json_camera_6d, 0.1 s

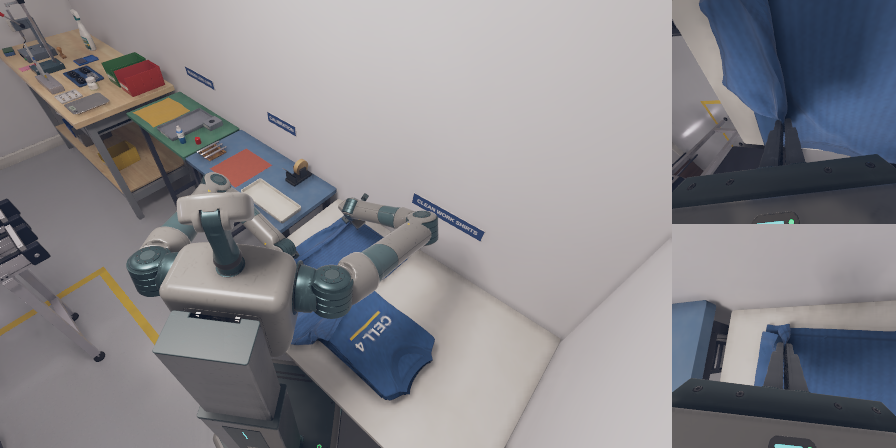R 70 -15 1698, 2 18 98, 65 75 -15, 4. L -298 258 1447, -44 64 63, 67 70 -24, 5. Base. Camera 1276, 0 -67 -74
{"right": {"position": [0.070, -0.015, 1.698], "rotation": [0.762, -0.640, 0.102, 0.647, 0.747, -0.154], "gripper": 0.004}, "left": {"position": [-0.298, 0.258, 1.447], "rotation": [0.597, -0.321, 0.735, 0.673, 0.700, -0.241], "gripper": 0.005}, "base": [0.000, 0.000, 0.000]}

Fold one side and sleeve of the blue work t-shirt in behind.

{"right": {"position": [0.070, -0.015, 1.699], "rotation": [0.762, -0.640, 0.102, 0.647, 0.747, -0.154], "gripper": 0.005}, "left": {"position": [-0.298, 0.258, 1.447], "rotation": [0.597, -0.321, 0.735, 0.673, 0.700, -0.240], "gripper": 0.024}, "base": [0.000, 0.000, 0.000]}
